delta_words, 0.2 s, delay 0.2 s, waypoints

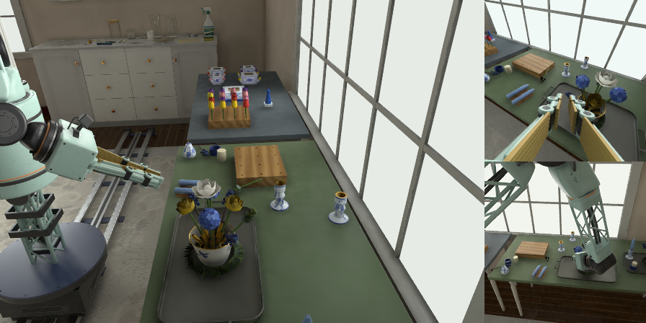R -242 465 777, 71 60 36, 44 3 -90, 17. Base. Camera 689, -1 48 88, 100 3 0

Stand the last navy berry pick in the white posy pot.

R right 10 away 90 tipaway 6 cw 8 tipleft 15 B500500500
